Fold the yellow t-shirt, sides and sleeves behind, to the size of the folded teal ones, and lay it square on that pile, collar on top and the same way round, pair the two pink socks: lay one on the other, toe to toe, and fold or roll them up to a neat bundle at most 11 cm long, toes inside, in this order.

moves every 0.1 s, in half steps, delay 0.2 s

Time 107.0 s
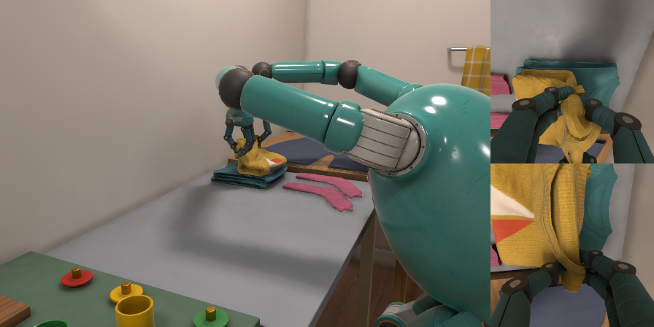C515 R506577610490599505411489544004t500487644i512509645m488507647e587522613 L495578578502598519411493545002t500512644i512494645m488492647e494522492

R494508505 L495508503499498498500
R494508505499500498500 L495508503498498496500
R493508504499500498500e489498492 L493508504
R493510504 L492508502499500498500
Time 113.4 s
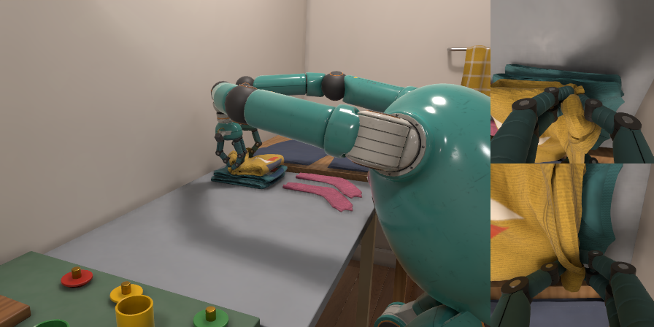C515 R499589613502600500410501544004t500487644i512509645m488507646e573530604 L489590581512598513410506543002t500512644i512494645m488492647e497532500

R497504504501500502500t500479501i500525501m500526500 L496502502t500522501i500473501m500478499
R496502502t500476501i500527501m500529500 L496502502t500527502i500472502m500474500
R496500502t500476501i500525500m500525500 L496502502501502502500t500526502i500474501m500473500
R496500502t500489501i500511500m500512500 L497500504t500511500i500488500m500479499
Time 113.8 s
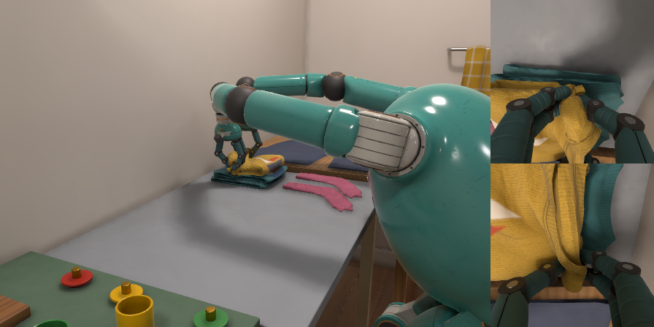C515 R499590613501600500410501543017t500481644i512517646m488514646e573531604 L489591581513598514410506543015t500517643i512486645m488485646e497533500

R496500502501500502500t500498501i500502500m500503500 L495500503501500502500t500502500i500496500
R495500503t500501500i500499500 L495498504t500499500i500501500m500499500
R495500503t500506500i500495500m500495500 L495500503t500494500i500506500m500509501
R494500501t500510498i500492499m500491499 L497500504t500488499i500510499m500515500
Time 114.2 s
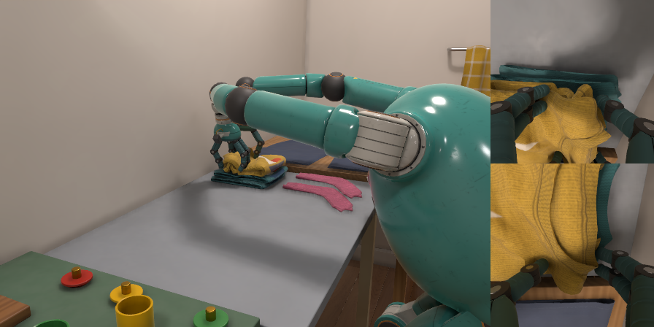C515 R498590614500600500410500543060t500461645i512538646m488537646e573531604 L488591582512598514410504544062t500539645i512463646m488458646e497533501

R495500503501500502500t500511498i500491499m500491499 L495500503501500502500t500484497i500513498m500517499
R495500503t500507499 L495500503
R495500504i500496500m500496500 L495500503t500494499i500507499m500508499
R495500503t500501501 L495500503t500499501i500504500m500504500
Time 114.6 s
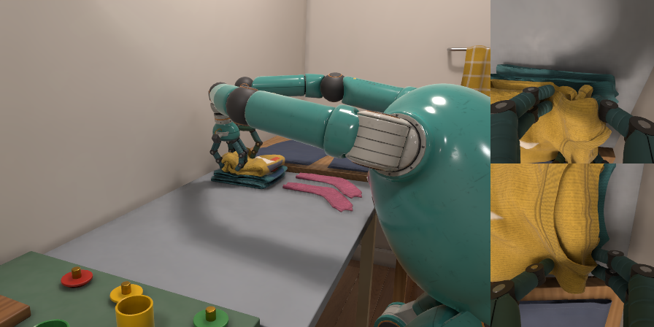C515 R497590614499600500410499543044t500470644i512531646m488530646e572531603 L487591582511598515410504544041t500529644i512472646m488469646e498533501

R493500504t500500501i500499501 L493500504i500502501
R492500502 L493500504t500501501m500501501
R492500502501500502500 L495500503501500502500t500501501m500500501
R495500503 L494500501
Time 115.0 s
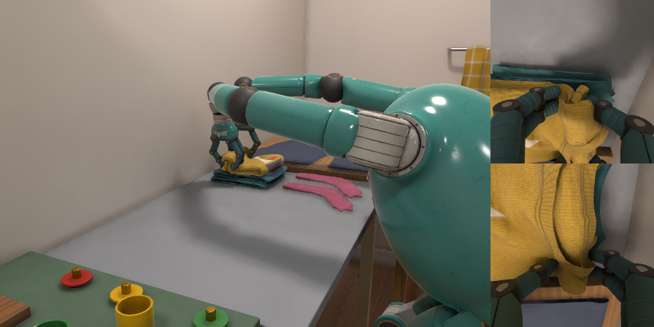C515 R496590615499600501410499543037t500472644i512528646m488526646e571532602 L485591583511598515410503544029t500523644i512478645m488477645e499533502

R495500503 L494500501t500501501
R496500502t500499500
hold
hold
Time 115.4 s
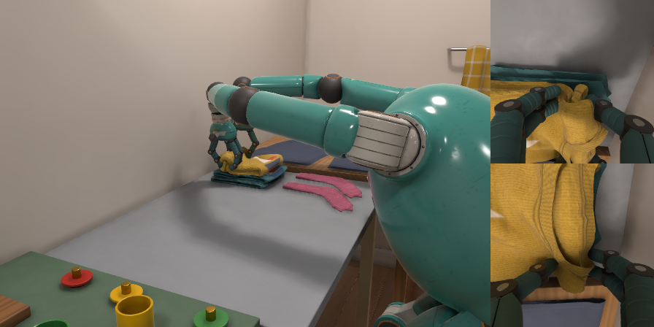C515 R495590615498600501410498543038t500472645i512528646m488526646e569532601 L484591583510598515410502544030t500525645i512478646m488477646e499534503

hold
Rm500500501
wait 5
Lt500501500i500500501
Rt500496500i500504500m500504500 Lt500505501i500495501m500495501
Rt500490501i500510501m500511500 Lt500512501i500487501m500487501
Rt500487501i500514500m500515500 Lt500516500i500481500m500482500
Rm500513500 Lt500514500
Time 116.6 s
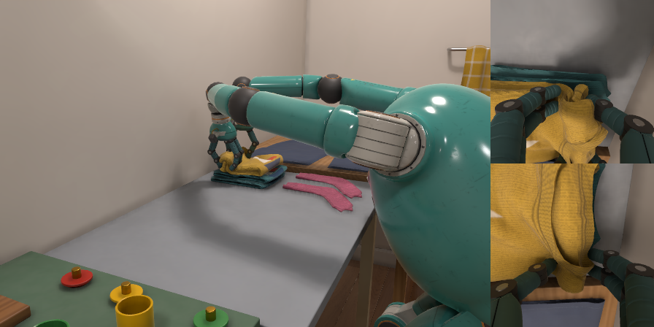C515 R494590616498600501410498543040t500470645i512528646m488526647e569532601 L484591583510598515410502544033t500526645i512477647m488476646e499534503

Rt500494500 Lt500508499
Ri500503500
hold
hold
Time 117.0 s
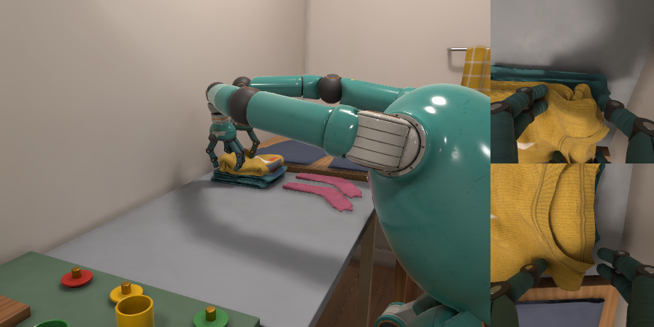C515 R494590616498600501410498543065t500458646i512541646m488541647e569532601 L484591583510598515410502544065t500542646i512460647m488460647e499534503

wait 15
R500494500 L500496500
R500490500 L500490500
R502482499501500502500 L500480500
R502476499 L500474500
R502472499501500502500 L501472497
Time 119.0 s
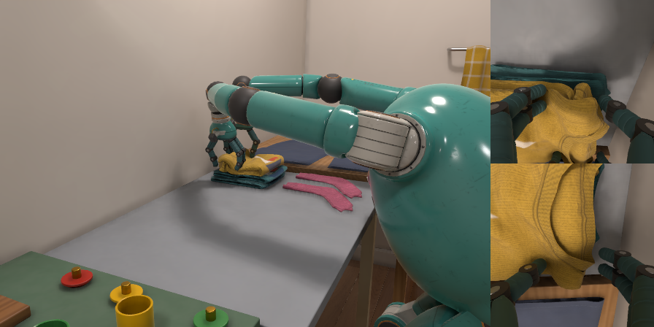C515 R494589616498600501410498543067t500457646i512542647m488542647e569532601 L484590584510598515410502544067t500543645i512459647m488458646e499533503

R502472499501500502500 L501472497
R504472498502500504500 L498472496
R504470498 L500472496
R507470496501500502500e511474504 L499472494
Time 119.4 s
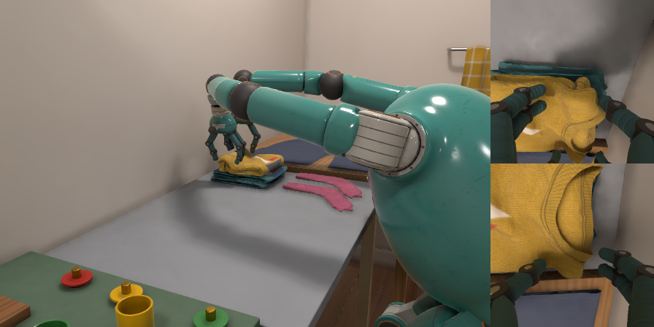C515 R495584615497600502410496543067t500457646i512542647m488542647e571529601 L484584583510598515410502544067t500543645i512459647m488458646e500530503

R512472496501502502500 L499470489
R522472494 L502470481502500504500
R530472494501500502500 L506470475503500505500
R540470491502500504500 L506470468503500505500
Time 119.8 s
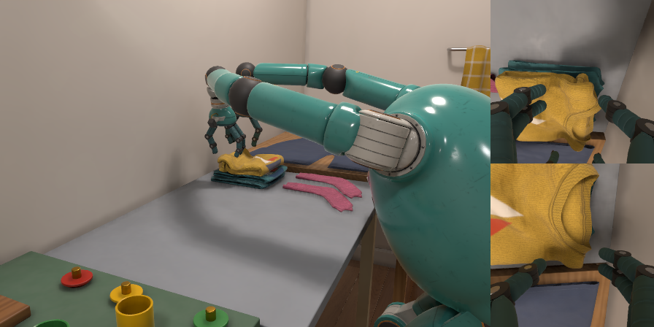C515 R496577615495600503410494544067t500457646i512542647m488542647e574524603 L484578582510598515410502544067t500543645i512459647m488458646e499527502

R545472491 L507470465503500505500e480468450
R539478494499500503500 L506478468503500505500
R527484496 L504486476502500504500
R514494497 L501494488
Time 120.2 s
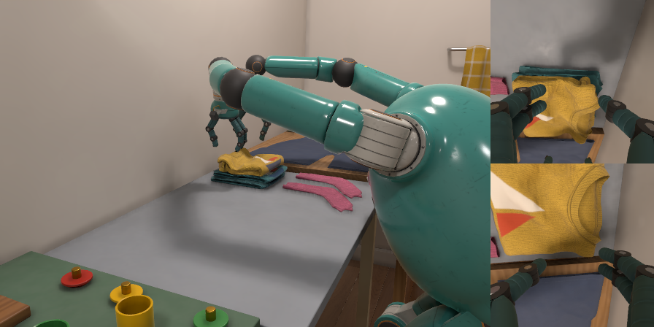C515 R504571613493600505411491544067t500457646i512542647m488542647e583519609 L485571575506598517410497544067t500543645i512459647m488458646e495521492

hold
R500500500
hold
hold
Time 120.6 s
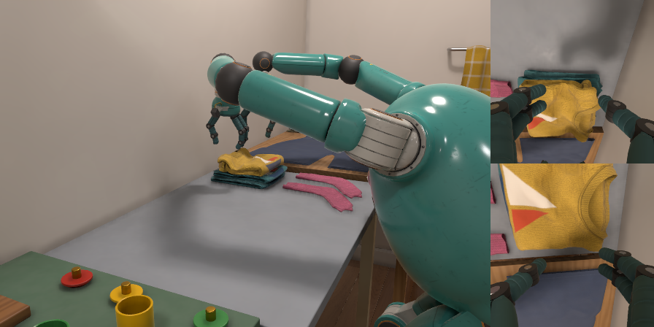C515 R508569613492600504410491544067t500457646i512542647m488542647e588518612 L486570572504598518410495544067t500543645i512459647m488458646e493519488

hold
L506500499499500503500t500495500i500505500m500505500
L514500497499500507500
L525498497499500512500t500495500i500505500m500505500
L533498495498498514500t500495500i500505500m500505500
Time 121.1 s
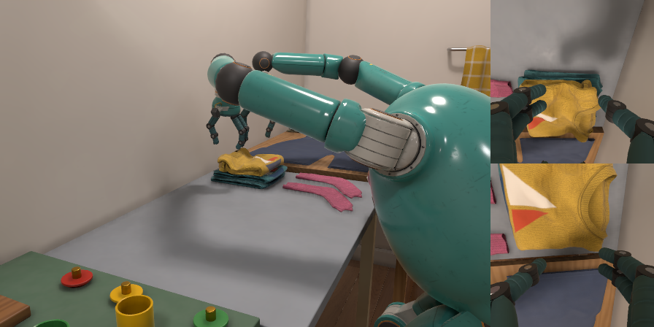C515 R508569613492600504411491544067t500457646i512542647m488542647e588518612 L486570572503598518410495544066t500542645i512459647m488459646e493519488

L539498494500498518500t500497500i500502500m500502500
L547498495499498521500t500488498i500509499m500509499
L551498495500498522500t500497500i500503500m500503500
L552498497500498522500t500489498i500509499m500509499
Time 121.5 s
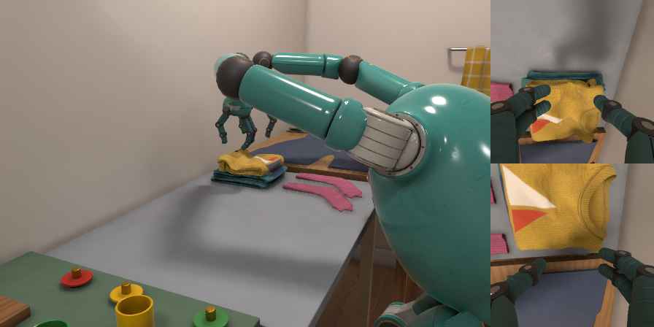C515 R508569613492600504410491544067t500457646i512542647m488542647e588518612 L493569571493598518411486543054t500536645i512465647m488465646e494515486

L548498499500498522500t500504501i500498500m500498500
L545500500500498522500
L544500503503500523500m500496501
L540500505503500521500
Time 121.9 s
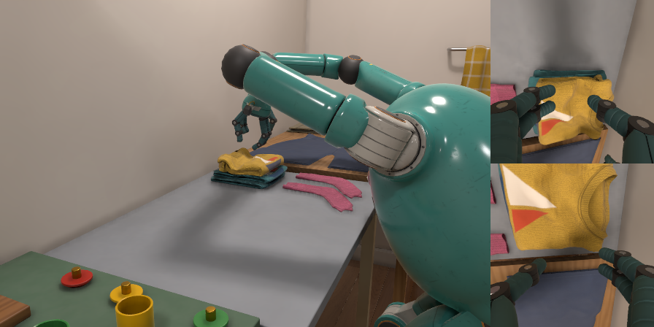C515 R508569613492600504410491544067t500457646i512542647m488542647e588518612 L503569570477596517414471542040t500528644i512471646m488471646e497509488

L537500507505498520500
L534500510507500519500
L534504515508500521500e531482527
L533510517508500521500e534486532
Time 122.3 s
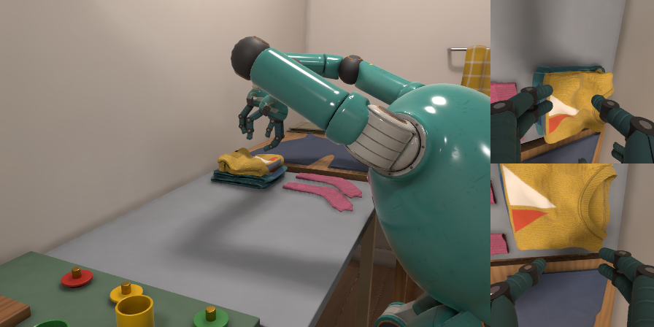C515 R508569613492600504410491544067t500457646i512542647m488542647e588518612 L511569570462590520419457540050t500534645i512467646m488467647e502505492

L534516519510500520500e536492536
L535522521511500522500
L531526523511500522500
L530528521510500520500
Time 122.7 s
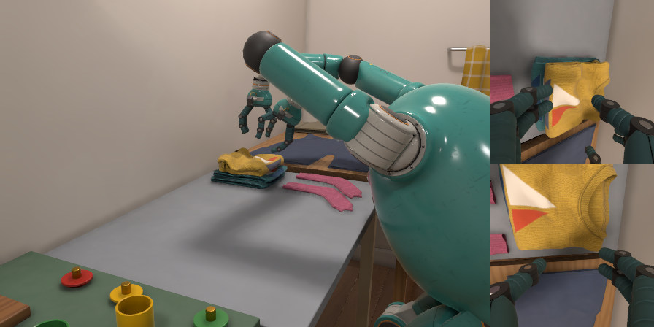C515 R508569613492600504410491544067t500457646i512542647m488542647e588518612 L518571574449582525427443537050t500534645i512467646m488467647e509502499

L525530519509500518500
L520528517508500516500
L513526514506500513500
L509522509504500509500
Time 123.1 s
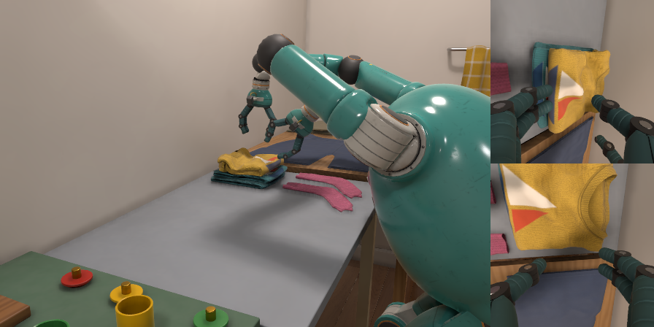C515 R508569613492600504410491544067t500457646i512542647m488542647e588518612 L524577578437572531436430532050t500534645i512467646m488467647e517504508

L502520508503502505500
L497520508502502504500
L495516507502500504500
L494512505
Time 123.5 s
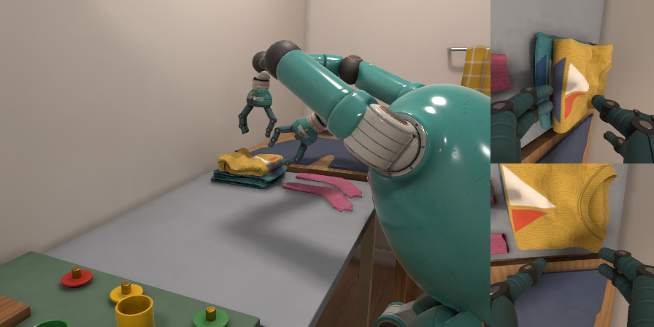C515 R508569613492600504410491544067t500457646i512542647m488542647e588518612 L526582581432566533441425529050t500534645i512467646m488467647e521508513

L494508505
L495506503
hold
hold
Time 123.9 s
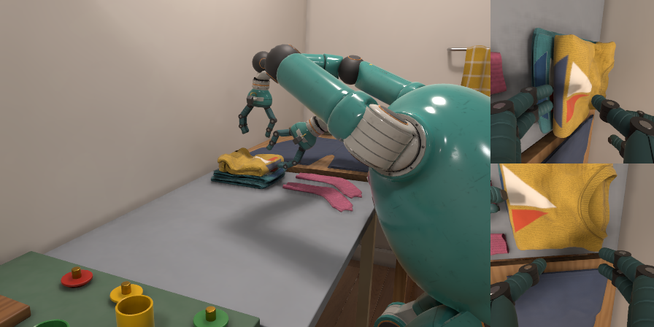C515 R508569613492600504410491544067t500457646i512542647m488542647e588518612 L525584582431564534442423529050t500534645i512467646m488467647e521510514

L500500500
hold
L498500501
L496502502
L493502504
L491502504
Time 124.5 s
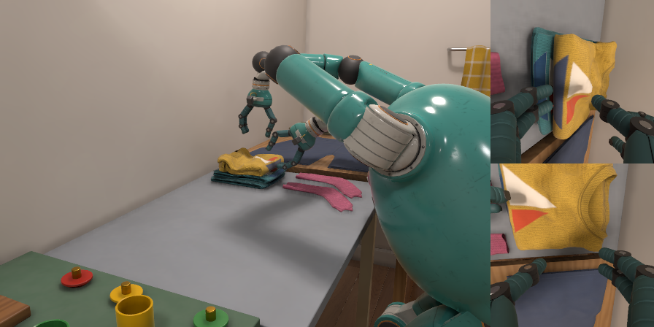C515 R508569613492600504410491544067t500457646i512542647m488542647e588518612 L524585582431564534442424529050t500534645i512467646m488467647e521510514

L491504504
L491504504
L489504505
L489502505
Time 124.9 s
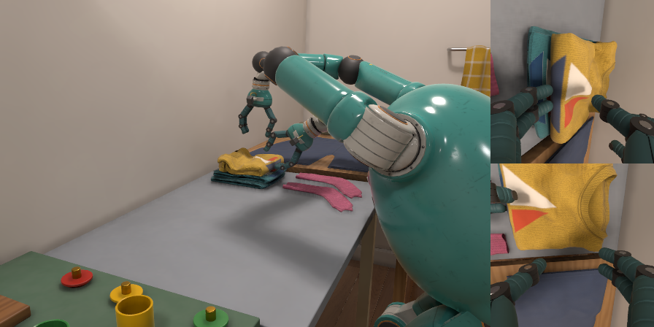C515 R508569613492600504410491544067t500457646i512542647m488542647e588518612 L522586583431564534442424529050t500534645i512467646m488467647e521511514

L493504504
L496502502
L498502501
hold
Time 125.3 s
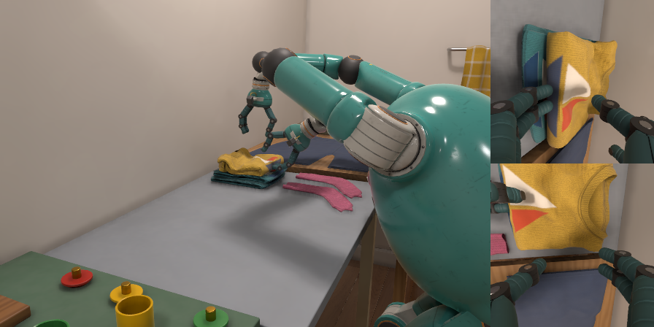C515 R508569613492600504410491544067t500457646i512542647m488542647e588518612 L521586584432564534442424529050t500534645i512467646m488467647e520512514

hold
L500502500t500498500i500502500m500503500
L500504500t500495500i500504500m500505500
L500504500501500502500m500505500
L498504501t500495500i500504500m500505500
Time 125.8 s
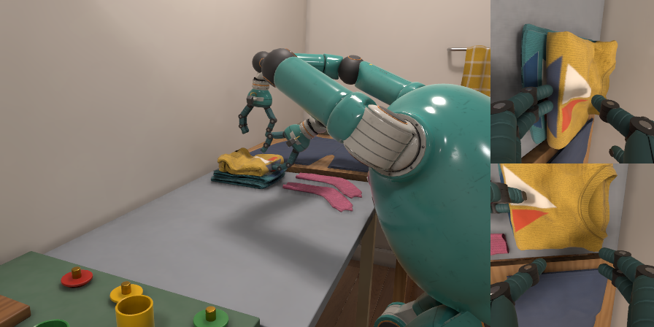C515 R508569613492600504410491544067t500457646i512542647m488542647e588518612 L520587584432564534442424529049t500533645i512468646m488468647e520512514

L498504501t500495500i500504500m500505500
L498506501t500495500i500504500m500505500
Lt500495500i500504500m500505500
L498504501t500495500i500504501m500505500
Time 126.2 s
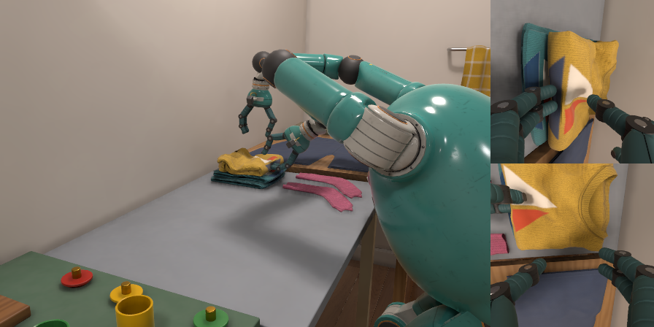C515 R508569613492600504410491544067t500457646i512542647m488542647e588518612 L520587584431564534443423528037t500527645i512473646m488474647e520512514

L498504501t500495500i500504501m500505500
L500506500t500495500i500504500m500505500
L500504500t500495500i500505500m500505500
L498504501t500495500i500506500m500505500
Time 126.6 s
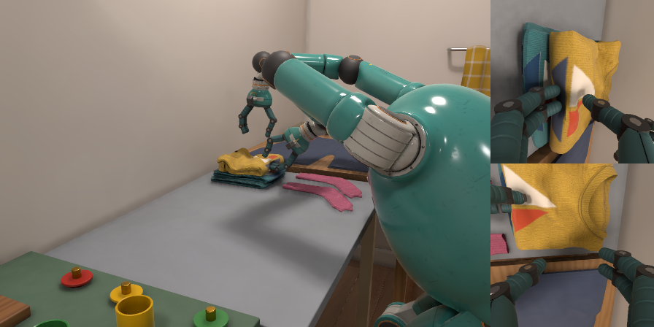C515 R508569613492600504410491544067t500457646i512542647m488542647e588518612 L520589584431564534443423528026t500521645i512477647m488479647e520513515

L498504501t500495500m500505500
L498504501t500495500i500505500m500505500
L500504500t500495500i500506500m500506500
L500506500t500495500i500506500m500506500
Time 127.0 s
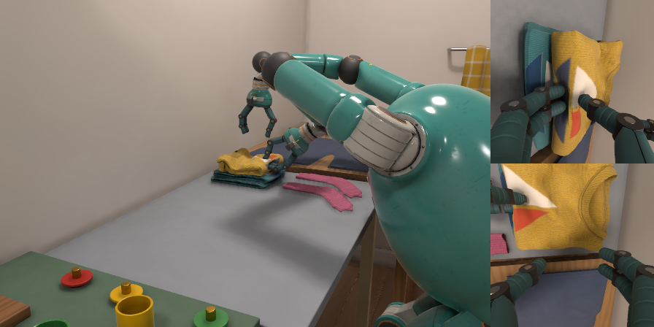C515 R508569613492600504410491544067t500457646i512542647m488542647e588518612 L520589585431564534443423528015t500515645i512483647m488485647e520514515

Lt500495500i500506500m500506500
Lt500495500i500506500m500506500
Lt500495500i500506500m500506500
Lt500494499i500506499m500507499
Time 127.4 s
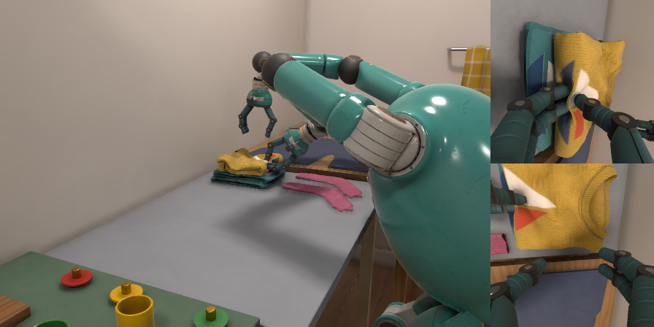C515 R508569613492600504410491544067t500457646i512542647m488542647e588518612 L520590585431564534443423528004t500510646i512489647m488491647e519514515

Lt500493499i500507499m500508499
Lt500498499i500507499
Li500507499m500503498
Lt500494497i500504498m500506497
Lt500482492i500511494m500513494
Lt500472486i500518490m500521490
Lt500467479i500524486m500526485
Lm500526485
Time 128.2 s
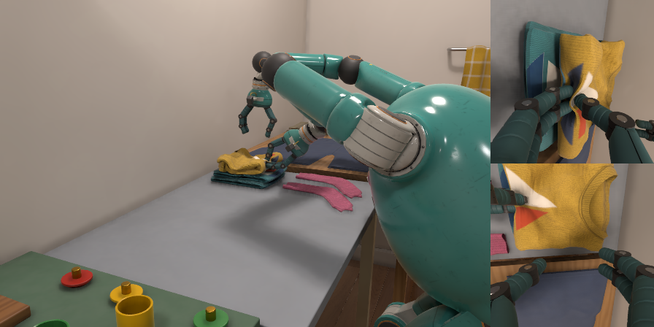C515 R508569613492600504410491544067t500457646i512542647m488542647e588518612 L520590585431564534443423528000t500510647i512494647m488494648e519514515

hold
Lt500469480
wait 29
L500498500
L502494499
L504490498501500502500
L505490497502500504500
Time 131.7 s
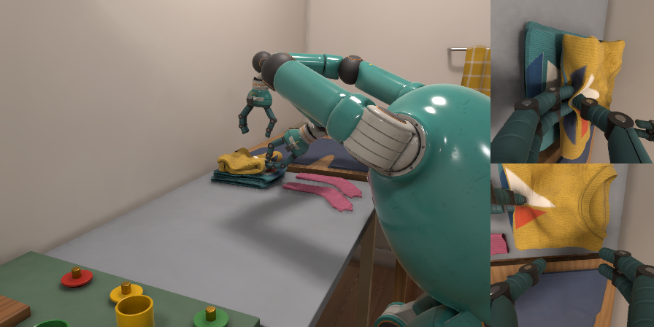C515 R508569613492600504410491544067t500457646i512542647m488542647e588518612 L520590585431564534443423528000t500508646i512494647m488495647e519514515

L507490496503500505500e513488503
L509492496503500505500
L509496496503500505500
L509500496
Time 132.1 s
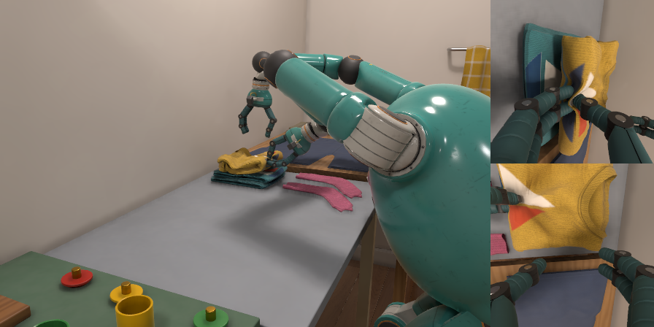C515 R508569613492600504410491544067t500457646i512542647m488542647e588518612 L521588584429561535445421527000t500508646i512494647m488495647e521513515

L509500496502498504500
L511500495503500505500
L513502496503500505500
L513502496503500505500
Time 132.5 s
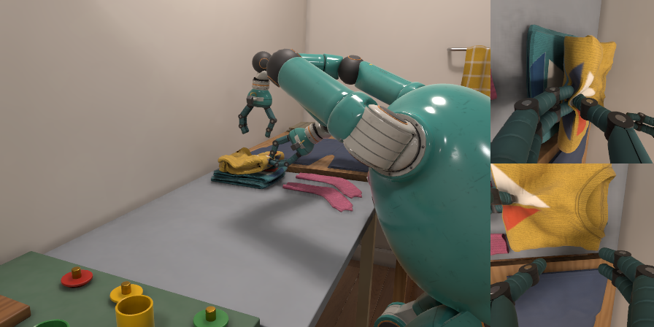C515 R508569613492600504410491544067t500457646i512542647m488542647e588518612 L523588583427559536447419526000t500508646i512494647m488495647e523512516

L513502494503500505500
L513502494503500505500
L511504495503500505500
L509504496
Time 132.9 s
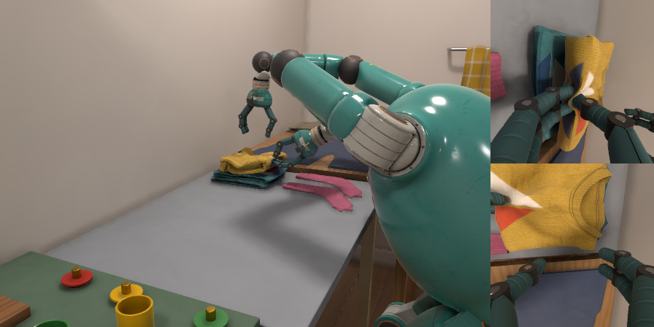C515 R508569613492600504410491544067t500457646i512542647m488542647e588518612 L525588582425555537450417524000t500508646i512494647m488495647e525512518

hold
hold
hold
hold
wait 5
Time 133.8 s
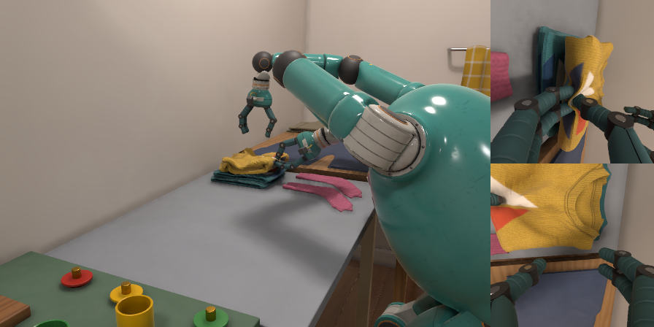C515 R508569613492600504410491544067t500457646i512542647m488542647e588518612 L527588581424553537452415523000t500508646i512494647m488495647e527513519

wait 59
R497500499500496500500t500494500i500506500m500506500
R496500497502492499500t500485500i500514500m500514500
R496500495502488499500t500481500i500519500m500519500
R494498492500482500500t500484500
R491500491499478498500
R490500489501474497500
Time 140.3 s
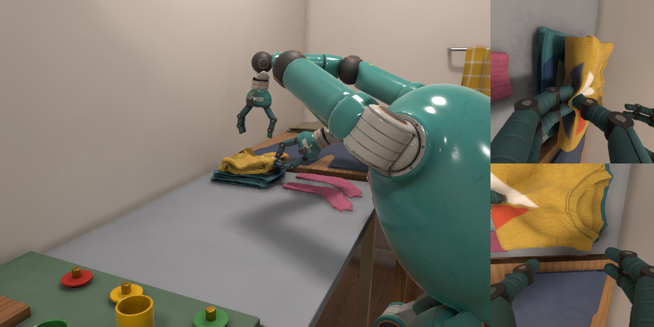C515 R507569612492600504408491539091t500445646i512553647m488553647e587518611 L527588581424553537452415523000t500508646i512494647m488495647e527513519

R490500489501472497500t500499500
R489500487501470497500
R488500488502468499500
R488500488502468499500
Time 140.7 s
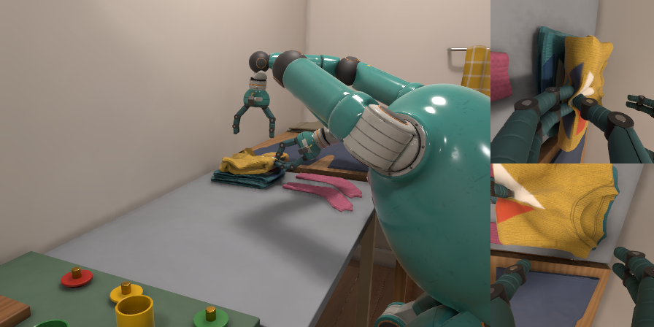C515 R505569610493600503403492521108t500437646i512561647m488561647e584519610 L527588581424553537452415523000t500508646i512494647m488495647e527513519

R489502487501470497500
R489502487501470497500e485496487
R488502488501470497500
R488502488501470497500
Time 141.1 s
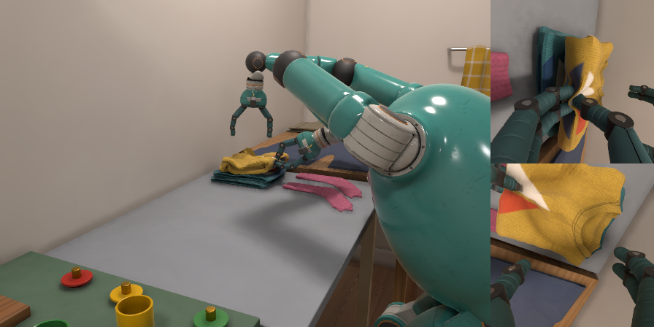C515 R503569607494600502400494498108t500436646i512561647m488561647e581520608 L527588581424553537452415523000t500508646i512494647m488495647e527513519

R488504488501470497500
R489504487502468499500
R489504487502468499500
R490506489501470497500
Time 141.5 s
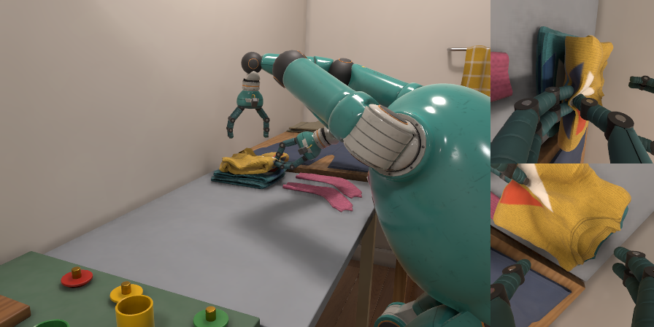C515 R500569605495600501403496475108t500436646i512561647m488561647e578520605 L527588581424553537452415523000t500508646i512494647m488495647e527513519

R488508490501470497500
R488508490501470497500
R490508489501470497500
R490508489501468497500
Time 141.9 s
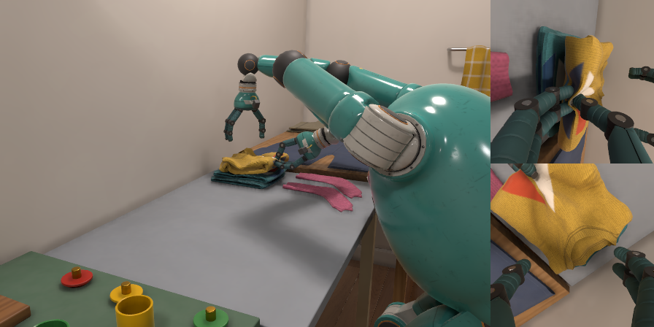C515 R498571602496600500411497454108t500436646i512561647m488561647e575522603 L527588581424553537452415523000t500508646i512494647m488495647e527513519

R491510491502468499500
R491512491502470499500
R492512493501470497500e492500488
R492514493501470497500e490504489
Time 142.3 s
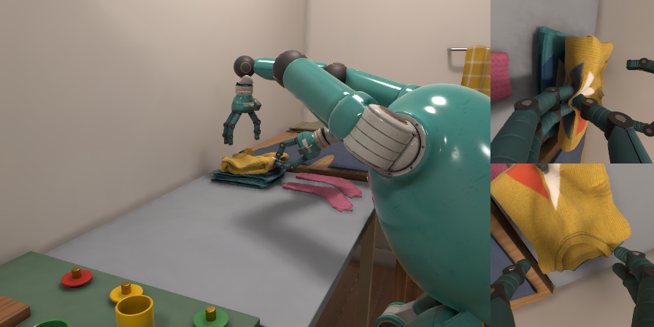C515 R496573600498600500425498434108t500436646i512561647m488561647e572523601 L527588581424553537452415523000t500508646i512494647m488495647e527513519

R493514495501470497500e491508491
R496514495499472498500
R496512497499476498500
R496510497502480499500
